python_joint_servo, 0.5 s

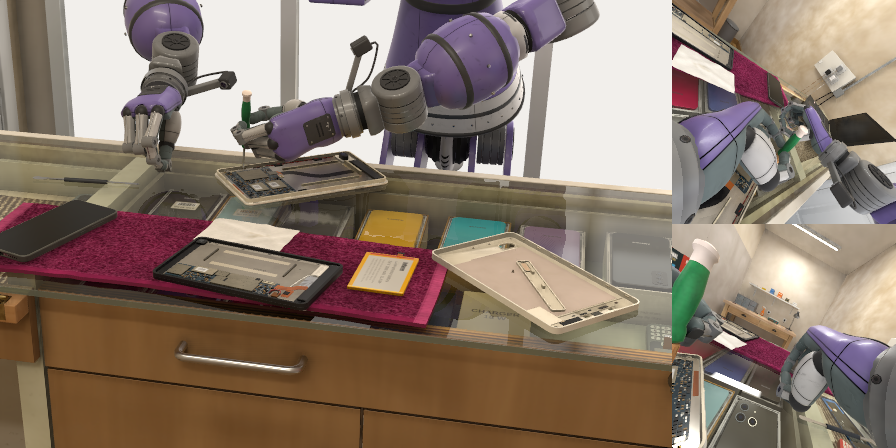R joints 121 60 -114 90 1 -21 108, 690 -307 32, 55 16 -82, 83 -5 55, 0, tips 17 40 106, 19 53 108, 7 44 71, -10 41 63. L joints 118 4 -118 61 30 21 163, 591 -221 76, -37 -91 -19, -92 33 23, 2, tips 18 -34 106, 19 -57 108, 6 -45 65, -10 -43 57. Torso joints 421. Camera 1964 187 538, -90 -18 -39, -20 98 2
right.servo_j([2.106, 1.051, -1.991, 1.563, 0.021, -0.374, 1.889])
right.gripper.move(0.000)
right.move_thumb(0.017, 0.040, 0.106)
right.move_index(0.019, 0.053, 0.108)
right.move_middle(0.007, 0.044, 0.071)
right.move_ring(-0.010, 0.041, 0.063)
left.servo_j([2.068, 0.076, -2.058, 1.063, 0.520, 0.370, 2.838])
left.gripper.move(0.002)
left.move_thumb(0.018, -0.034, 0.106)
left.move_index(0.019, -0.057, 0.108)
left.move_middle(0.006, -0.045, 0.065)
left.move_ring(-0.010, -0.043, 0.057)
torso.move(0.421)

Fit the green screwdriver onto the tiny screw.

right.move_thumb(0.017, 0.042, 0.106)
right.move_index(0.019, 0.051, 0.107)
left.servo_j([2.069, 0.084, -2.056, 1.074, 0.520, 0.366, 2.833])
left.gripper.move(0.000)
left.move_thumb(0.018, -0.036, 0.105)
left.move_index(0.019, -0.053, 0.106)
